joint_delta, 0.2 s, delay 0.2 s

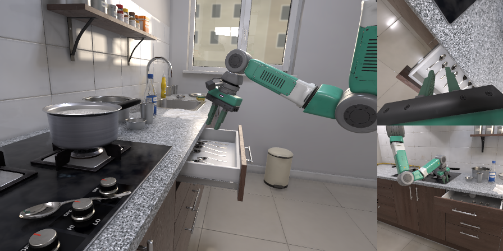R joints 51 22 -110 122 25 -95 98, 250 300 219, 7 30 -95, 47 83 30, 27. Torso joints 334. Camera -497 257 395, 96 17 -24, 18 -98 5

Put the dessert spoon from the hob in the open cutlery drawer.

R461422428530419442655500
